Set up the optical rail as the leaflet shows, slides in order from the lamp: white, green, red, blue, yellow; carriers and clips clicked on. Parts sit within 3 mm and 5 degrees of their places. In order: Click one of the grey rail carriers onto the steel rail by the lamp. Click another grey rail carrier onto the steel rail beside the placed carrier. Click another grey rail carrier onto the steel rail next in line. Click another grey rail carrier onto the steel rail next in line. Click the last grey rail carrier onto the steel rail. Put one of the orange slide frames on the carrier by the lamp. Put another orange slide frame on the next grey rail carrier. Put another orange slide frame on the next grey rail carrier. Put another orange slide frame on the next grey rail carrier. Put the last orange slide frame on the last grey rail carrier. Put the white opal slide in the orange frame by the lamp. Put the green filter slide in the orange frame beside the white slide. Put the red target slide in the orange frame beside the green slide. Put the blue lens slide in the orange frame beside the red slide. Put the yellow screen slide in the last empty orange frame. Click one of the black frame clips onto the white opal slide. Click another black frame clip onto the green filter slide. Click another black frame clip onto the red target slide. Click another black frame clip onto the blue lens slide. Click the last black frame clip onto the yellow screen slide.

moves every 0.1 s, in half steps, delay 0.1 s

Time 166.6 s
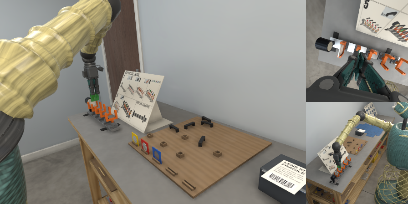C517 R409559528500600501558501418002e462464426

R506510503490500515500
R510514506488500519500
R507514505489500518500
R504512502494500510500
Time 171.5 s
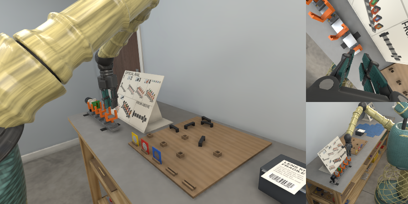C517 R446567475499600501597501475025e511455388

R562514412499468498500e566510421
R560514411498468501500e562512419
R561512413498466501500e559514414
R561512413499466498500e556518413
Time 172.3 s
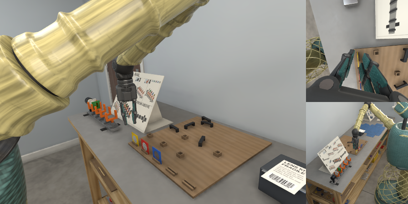C517 R473573436499600500597501525025e537463347

R556518420499466498500e539534402
R546516435499466498500
R536516450499468498500
R523516468497476499500
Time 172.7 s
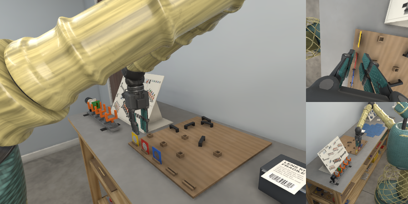C517 R484577421500600501587500549025e543470328

R511512482497484499500
R503506494
R501502497500498500500
R500500500
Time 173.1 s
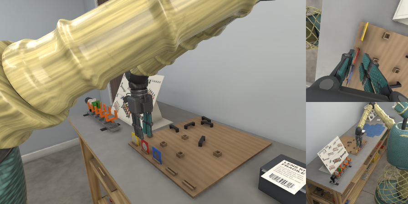C517 R486579418500600500583500555025e544472326

hold
hold
hold
R498498501
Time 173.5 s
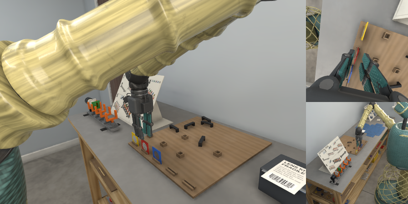C517 R486579418500600500583500555025e544472326

hold
R499500503
hold
hold
hold
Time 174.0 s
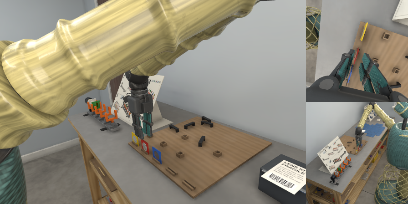C517 R486579419500600500583500555025e544472326

R497510499
R497520499e504512507
R500528500e504516511
R500530500e504514511
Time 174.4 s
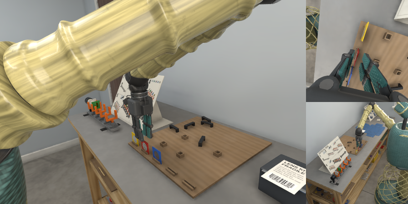C517 R486583419500600500583500555025e545474328

R498524501
R498514501
hold
hold
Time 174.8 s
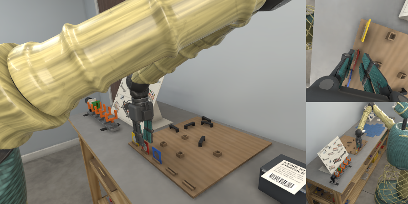C517 R486587419500600500583500555025e545475329

R499500498500500500475
hold
hold
hold
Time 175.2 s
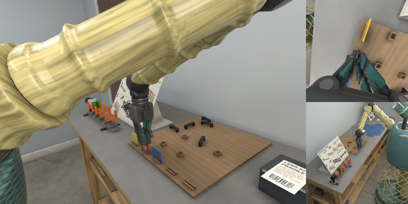C517 R485587419500600500583500555002e545475329

hold
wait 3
R498490501
R498476501
R498458501
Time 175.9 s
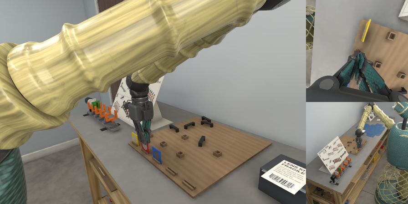C517 R485584419500600500583500555002e545474328

R496442505500502500500e495480482
R486430520499510498500e488470500
R475424537499522498500
R460434559499530498500
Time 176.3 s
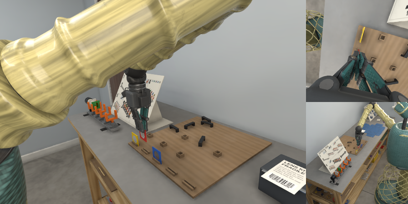C517 R483570423500600500588500548002e542467329

R447450576500534500500e462448584
R441470582500534500500e459458597
R440480585500536500500e453464600
R441488586501536502500e450470598
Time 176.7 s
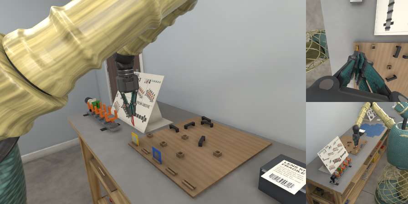C517 R470561440501600499597499523002e532456349

R438492588503536501500e445472598
R438494586502536499500e443478594
R439492587502536499500e440482592
R439494587500536500500e438486588
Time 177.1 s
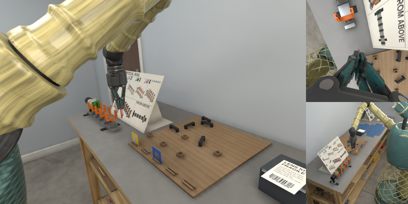C517 R457560460501600499600499495002e519451371

R438494586501536502500e435490583
R439494587503536501500e433492580
R439494587502536499500e432494578
R441494586502536499500e430498575
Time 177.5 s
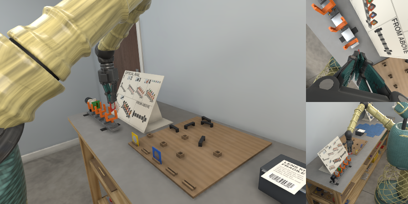C517 R443558479501600498595499468002e504449390

R439496587502536499500e428504571
R439496587502536499500e427508569
R439496587502536499500e425508566
R442498584502536499500e424512561
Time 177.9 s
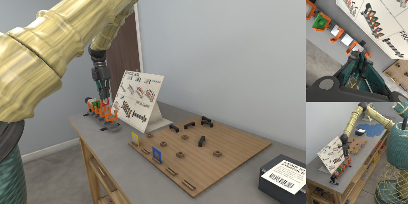C517 R430557498501600498582498443002e487451406

R450500577502536499500e429514554
R459502565502536499500e440514544
R468504548503534501500
R480508530503526501500
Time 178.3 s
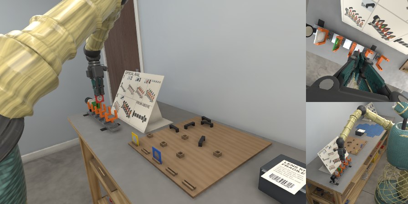C517 R420557512500600498564498423002e473454416

R491508517500518500500
R497508506
hold
hold
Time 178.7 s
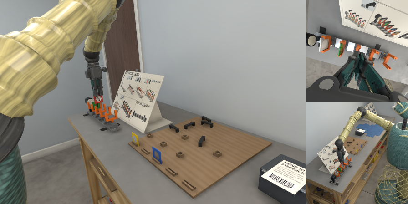C517 R418559515500600498558498418002e470455418

R502498499
hold
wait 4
R501500497
hold
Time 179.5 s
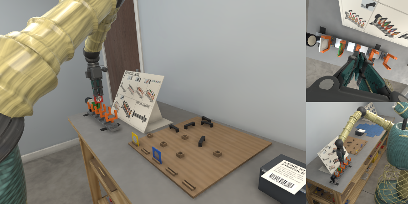C517 R418559514500600498558498419002e470455418

hold
hold
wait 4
R501506502498502508500
R505512504496502516500
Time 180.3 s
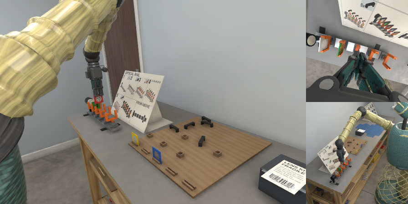C517 R418559514500600498558499418002e472456418

R510514506492500518500
R509514504491500517500
R504512502494500510500
R500508500
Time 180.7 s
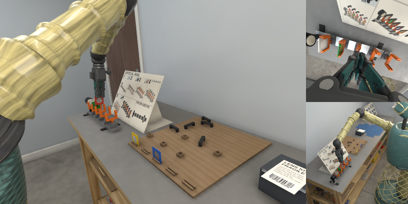C517 R420562515487599492557501418002e478463419

R501504502
hold
R499502498505500493500
R495502496510500485500e479474496
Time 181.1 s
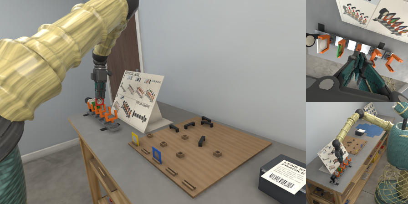C517 R420563516487599493557501418002e477462419

R490500494511500482500
R491504492512500484500
R495506496
R498506497502500496500
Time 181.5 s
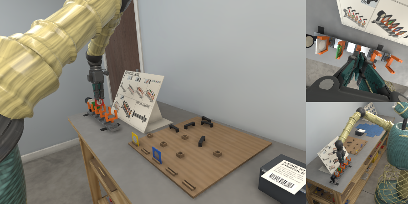C517 R419564514499600501557501418002e472456418

R500504500
hold
hold
hold
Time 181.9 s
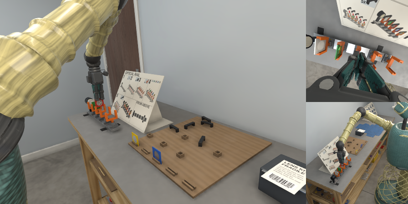C517 R419565514499600501557501418002e471456418

R500512500
R500524500
R499528498
R499526498
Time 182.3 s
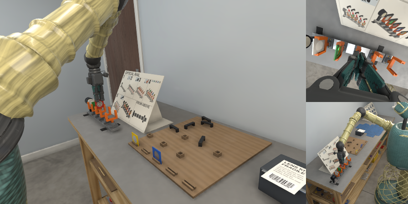C517 R419568514500600501557501418002e471458419

R499522498
R500516500
R500508500
hold
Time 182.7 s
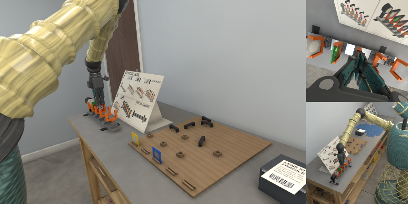C517 R418572514499600501557501418002e471459420

hold
R500502500
R500500500500500500514
Re505506501
hold
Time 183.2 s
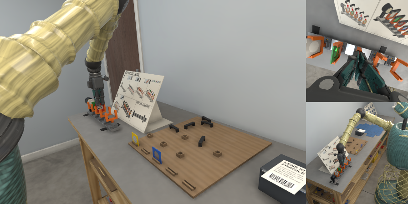C517 R418572514499600501558501418019e471459420

hold
hold
hold
R502480499
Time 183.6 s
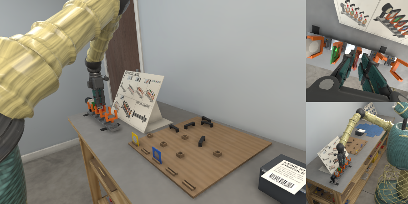C517 R418572514499600501557501418020e471460420

R504460495500498500505
R517454474500490500500
R533460449498480501500e549470456
R551472427498472501500e569472443
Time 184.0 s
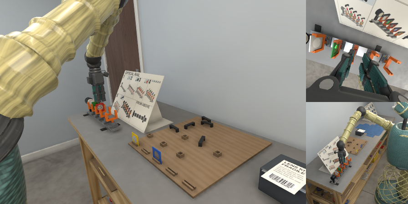C517 R422564508499600501564501423025e476453414

R561488413500468500500e578476435
R562500407500468500500e579482432
R562506407498468501500e577488433
R563512409497466499500e574494432
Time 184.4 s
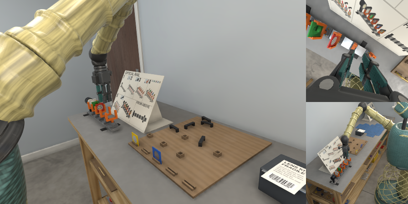C517 R436563489499600501580501441025e493449399

R563514409499466498500e573498431
R562514407497466499500e573502426
R563512409498466501500e569506424
R563514409498466501500e569508419
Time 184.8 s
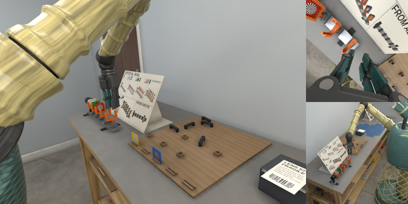C517 R450566469499600501593501463025e510449382

R563514409497468499500e565512419
R563514409499468498500e563514413
R561514410499468498500e560518411
R561512410497466499500e557520406
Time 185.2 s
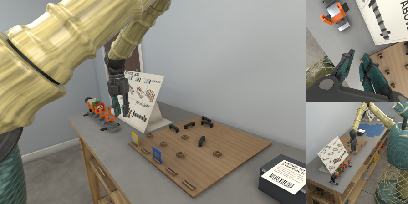C517 R464569449499600501599501488025e524452362

R561512410497466499500e555522399
R561514410499468498500e554528396
R563514409499468498500e550534389
R563514409497466499500e545538385
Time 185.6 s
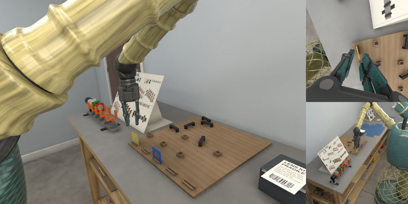C517 R478572429500600501599500513025e536458339

R563514409497466499500e540544381
R561516413499468498500e535548379
R556518417499468498500e527552386
R547516432499466498500e520550401
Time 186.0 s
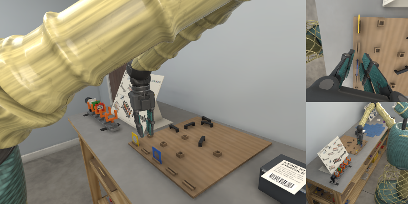C517 R491575409499600501593500538025e544470312

R538516449499468498500
R524516466497476499500
R514512480497484499500
R505506493499492498500
